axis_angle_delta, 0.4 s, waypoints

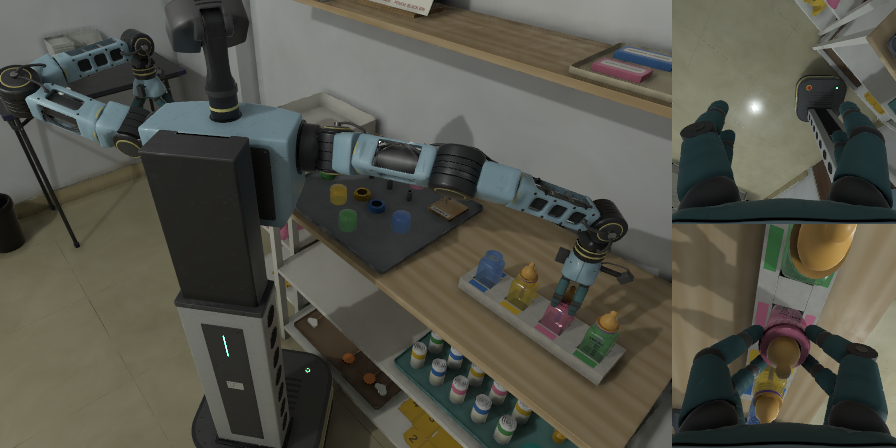R -31 -781 122, 0 1 -100, -90 43 0, 41, tips 19 -28 130, 19 29 131, -19 26 130, -19 -25 130. L 328 341 289, 0 0 -100, 0 -100 0, 112, tips 19 66 131, 19 -66 131, -19 -66 131, -19 66 131. Base. Camera -808 -388 893, 77 13 -62, 17 -99 0

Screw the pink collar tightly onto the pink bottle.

right position: 0.1 0.0 0.0; rotation: -0.02 0.00 -1.00 20.7; gripper: 2.6; thumb: 0.0 1.3 -0.3; index: 0.0 -2.3 -0.7; middle: 0.0 -2.2 -0.7; ring: 0.0 2.2 -0.7
left position: 0.0 0.0 0.0
base: 0.0 0.0 0.0
